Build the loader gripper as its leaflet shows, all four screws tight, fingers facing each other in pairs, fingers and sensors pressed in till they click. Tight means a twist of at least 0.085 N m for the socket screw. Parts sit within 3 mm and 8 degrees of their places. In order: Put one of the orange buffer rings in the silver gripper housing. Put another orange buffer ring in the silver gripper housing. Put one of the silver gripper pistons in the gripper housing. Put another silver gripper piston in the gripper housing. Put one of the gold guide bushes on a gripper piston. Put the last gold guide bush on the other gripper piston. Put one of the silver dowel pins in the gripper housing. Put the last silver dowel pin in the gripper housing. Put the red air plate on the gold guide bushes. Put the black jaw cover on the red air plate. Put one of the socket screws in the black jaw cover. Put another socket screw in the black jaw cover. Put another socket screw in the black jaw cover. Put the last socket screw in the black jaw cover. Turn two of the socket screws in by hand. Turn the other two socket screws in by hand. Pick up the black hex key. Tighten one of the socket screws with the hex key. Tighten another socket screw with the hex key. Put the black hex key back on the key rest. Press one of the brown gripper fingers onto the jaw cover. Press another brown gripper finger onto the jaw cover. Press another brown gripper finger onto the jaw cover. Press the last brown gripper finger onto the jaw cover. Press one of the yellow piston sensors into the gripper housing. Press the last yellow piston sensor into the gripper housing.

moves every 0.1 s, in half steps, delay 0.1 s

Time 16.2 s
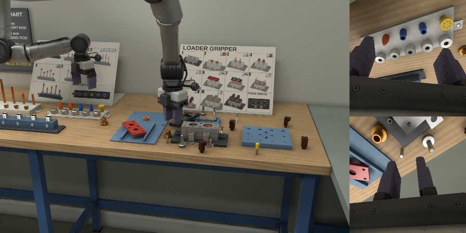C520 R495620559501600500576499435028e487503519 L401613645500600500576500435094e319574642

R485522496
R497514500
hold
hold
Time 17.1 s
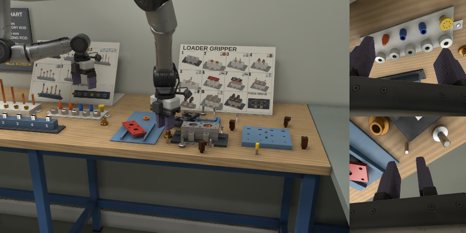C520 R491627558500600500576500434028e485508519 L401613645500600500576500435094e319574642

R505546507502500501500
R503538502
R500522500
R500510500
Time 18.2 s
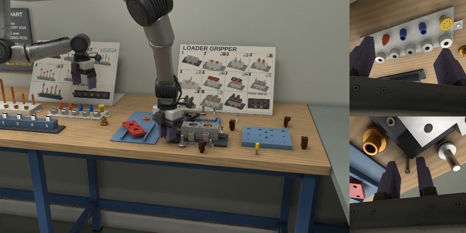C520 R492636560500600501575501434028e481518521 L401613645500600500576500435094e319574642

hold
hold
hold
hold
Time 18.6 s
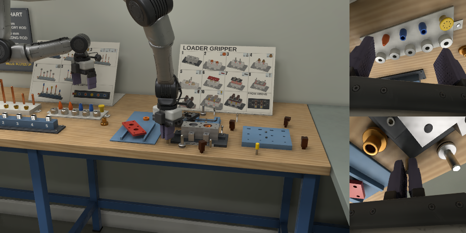C520 R492636560500600501575501434007e481518521 L401613645500600500576500435094e319574642

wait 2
R500486500
R503470500498500499500
R516450502498500496500
R529436508499500494500
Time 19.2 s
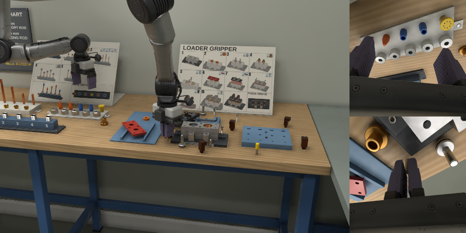C520 R492633560500600500575500434007e483515520 L401613645500600500576500435094e319574642

R560434514497500490500
R586444520497500488500
R603460525498500486500
R605478525498500486500
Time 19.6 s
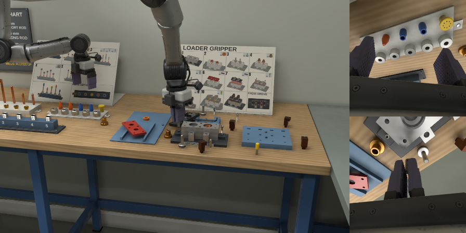C520 R504619563507600499575493434007e487505520 L401613645500600500576500435094e319574642

R591496521497500488500
R570510517497500490500
R540518511
R515522504
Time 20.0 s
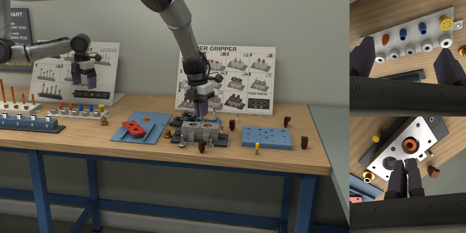C520 R524617567516599497574486435007e488510524 L401613645500600500576500435094e319574642

R503516500
R500506500
hold
hold
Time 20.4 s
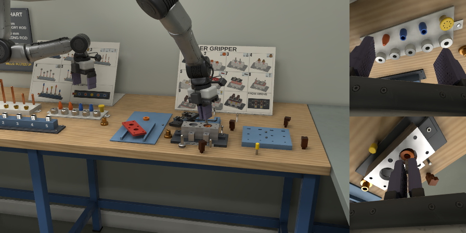C520 R526620568517599497574485435007e488514525 L401613645500600500576500435094e319574642

hold
R500504500
R501510498
R501512498
R503510500
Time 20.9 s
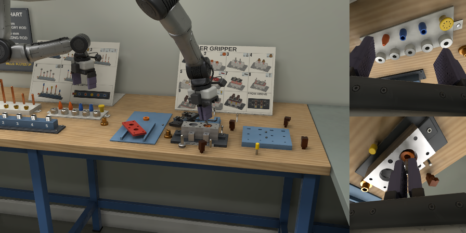C520 R526621568516599497574486435007e487514525 L401613645500600500576500435094e319574642

R503510500500500497500
R502512501
R500512500500500500500
R503510500
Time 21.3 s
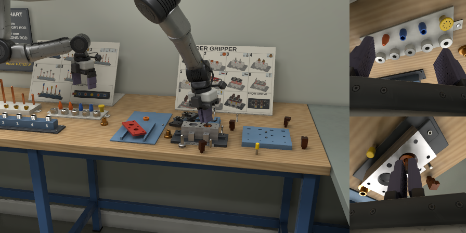C520 R527624568518598497574485435007e487517526 L401613645500600500576500435094e319574642

R503506500
hold
hold
R501502498502500514500
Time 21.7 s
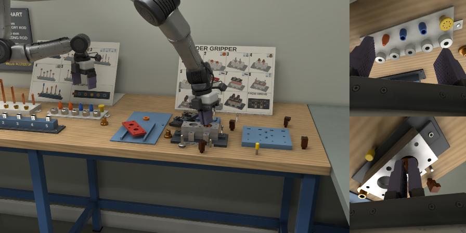C520 R527625568517598497574485435007e486518527 L401613645500600500576500435094e319574642

R504502498505500527500
R507498498505500529500
R506498499506500528500
R504498501506500525500
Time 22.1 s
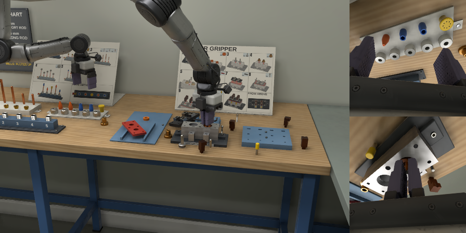C520 R528626567502600499576498434007e487519529 L401613645500600500576500435094e319574642

R503500500503500522500
R503500500502500520500
R503500500504500518500
R503500500504500518500
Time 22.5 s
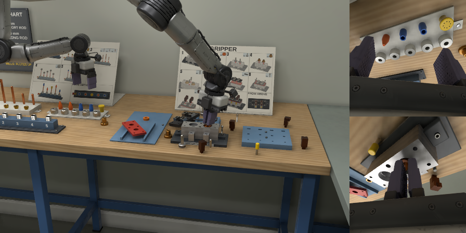C520 R529625567484599503574514435007e488523532 L401613645500600500576500435094e319574642

R503500500502500517500
R503500500502500514500
R501500498503500512500
hold
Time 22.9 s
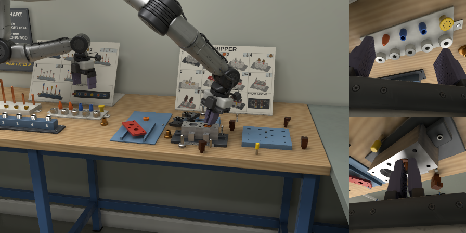C520 R529625567471596505572525435007e488527536 L401613645500600500576500435094e319574642

R500500500
R500500500496500489500e504482488
R498500499495500478500
R496498499494500472500
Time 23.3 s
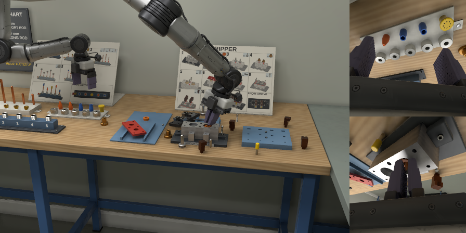C520 R529625567472596505572524435007e488526537 L401613645500600500576500435094e319574642

R494496501495500471500
R496490502497500472500
R497484500497500475500
R497474500497500485500
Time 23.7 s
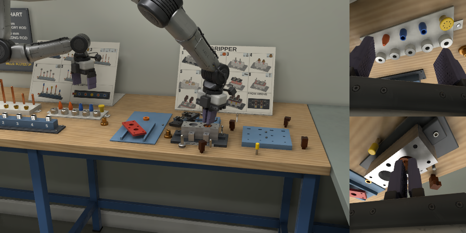C520 R528624567493600501575506434007e488519530 L401613645500600500576500435094e319574642

R499468502
R502476501
R500486500502500501500
hold
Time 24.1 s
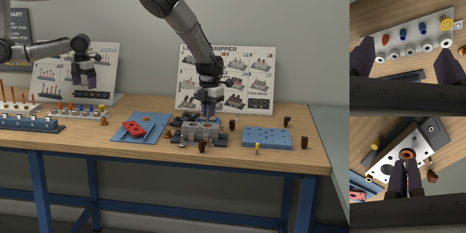C520 R528618567500600499575500434007e489513527 L401613645500600500576500435094e319574642

hold
hold
R497500500498500493500
R494502501497500488500
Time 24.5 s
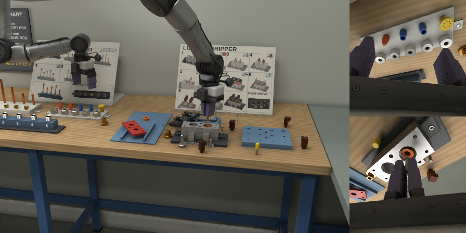C520 R528618568500600500575500434007e490512527 L401613645500600500576500435094e319574642

R493506499496500482500
R493506499496500479500
R496508502498500483500
R499512502499500489500
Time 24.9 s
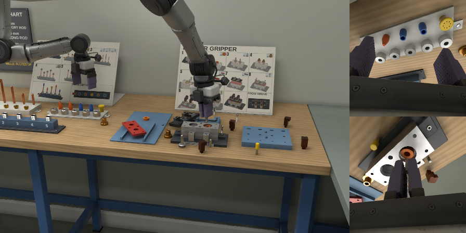C520 R526619568512599497575489435007e489511526 L401613645500600500576500435094e319574642

hold
hold
hold
R500500500
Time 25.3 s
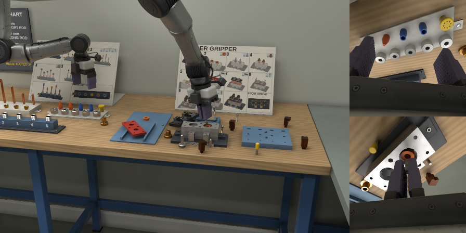C520 R526620568517598497574485435007e488512526 L401613645500600500576500435094e319574642

R500506500502500501500
R501510498503500500500
R501510498506498499500
R501510498
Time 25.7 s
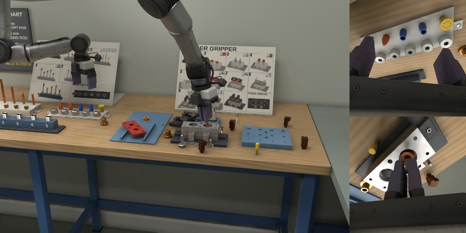C520 R526621568517598498574486434007e488513526 L401613645500600500576500435094e319574642

R501512498
R502512501
R502510501
R503510500
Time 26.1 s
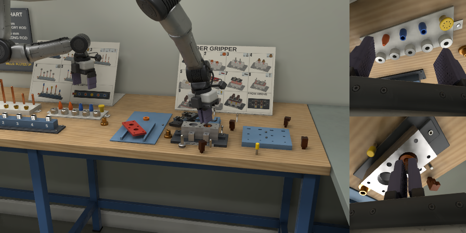C520 R527624568517599500575487435007e488515526 L401613645500600500576500435094e319574642

R503508500
hold
hold
R501500498500500503500
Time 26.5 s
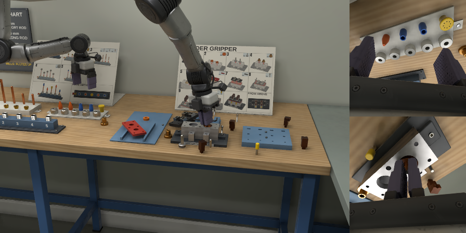C520 R527625568517599500575487435007e487517527 L401613645500600500576500435094e319574642

R501500498500502513500
R504500498499502524500
R506500502500500528500
R504500501500500528500
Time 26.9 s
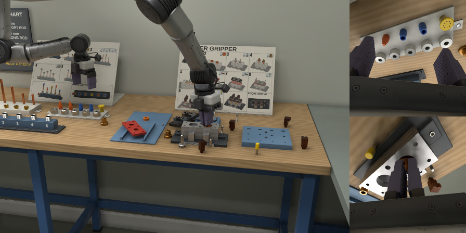C520 R528626567507600499575494434007e488517528 L401613645500600500576500435094e319574642

R504498501500500526500
R504498501500500523500
R503500500499500520500
R502502501501500518500
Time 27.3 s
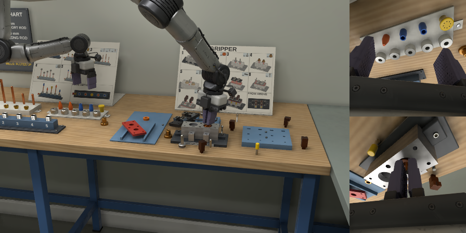C520 R529625567487599500575509434007e489521532 L401613645500600500576500435094e319574642

R503500500499500517500
R503500500499500517500
R503500500500500516500
R503500500500500513500
